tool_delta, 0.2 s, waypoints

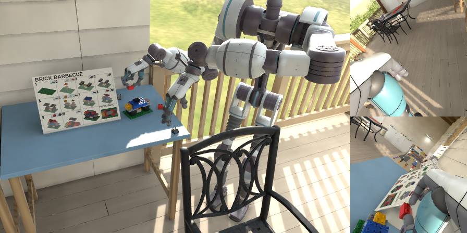R -206 851 1561, -28 96 -10, -83 -29 -48, 13, tips 24 34 133, 26 80 135, 9 55 79. L 47 677 1041, 0 100 0, 54 0 84, 119, tips 21 13 152, 30 -130 154, 6 -130 154. Base. Camera 1803, 4 56 83, 100 -7 0

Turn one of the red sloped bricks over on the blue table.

R504446519502510489493t500503499i501494498m500500500 L500500500500500500500 B500500500
